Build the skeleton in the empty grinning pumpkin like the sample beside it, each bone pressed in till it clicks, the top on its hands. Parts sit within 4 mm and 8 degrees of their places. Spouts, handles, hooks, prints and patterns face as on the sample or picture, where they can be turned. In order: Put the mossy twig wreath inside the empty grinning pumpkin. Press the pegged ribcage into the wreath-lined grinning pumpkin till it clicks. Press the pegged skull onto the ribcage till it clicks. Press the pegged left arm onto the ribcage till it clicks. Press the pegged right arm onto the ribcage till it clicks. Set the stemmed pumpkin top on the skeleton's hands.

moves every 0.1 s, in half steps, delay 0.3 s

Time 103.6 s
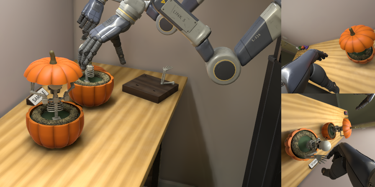C525 R452613634450586510505514401020t515521625i515568624m506544574r490540566l479539560e536594631 L480595513500600500594500533096t515512623i521394624m504394625r487393622l472396602e564592512

Ri500513503
R505544504i500516504
R505534504i501518504
R505522504i501519503
R502514503i501519502
R501504502i502518502
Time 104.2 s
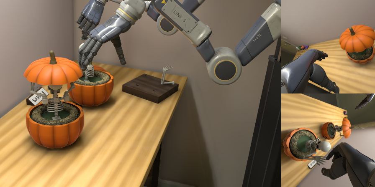C525 R451613634449585509505514401017t515521625i515564624m506544574r490540566l479539560e536594631 L480595512500600500594500533096t515512623i521394624m504394625r487393622l472396602e564592512

R502496499i502515501
R502492496
R504494495
Ri499495500
Ri498489499
